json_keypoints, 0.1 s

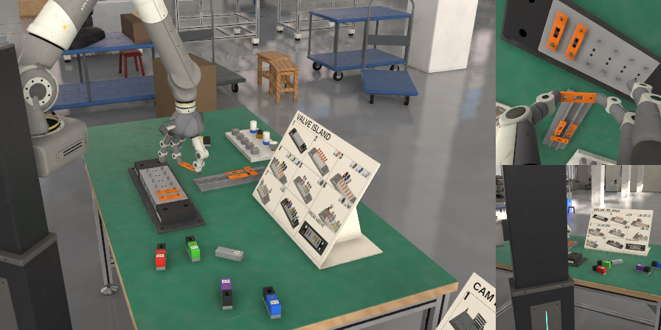R 442 -223 101, 0 0 -100, 39 92 0, 61, tips 0 -44 176, 30 94 176, 0 41 178, -30 108 170. Base. Camera -910 -951 809, 84 33 -42, 37 -93 0
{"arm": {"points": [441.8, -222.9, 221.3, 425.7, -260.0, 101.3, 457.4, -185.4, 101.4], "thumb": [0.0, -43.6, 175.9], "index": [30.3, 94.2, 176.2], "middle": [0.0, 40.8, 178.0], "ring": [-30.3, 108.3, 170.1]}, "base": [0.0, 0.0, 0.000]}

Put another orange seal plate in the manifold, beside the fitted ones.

{"arm": {"points": [420.5, -204.1, 222.7, 419.6, -236.6, 102.5, 420.7, -170.4, 102.9], "thumb": [0.0, -35.3, 174.8], "index": [30.3, 94.0, 176.2], "middle": [0.0, 28.0, 175.9], "ring": [-30.3, 108.9, 169.3]}}
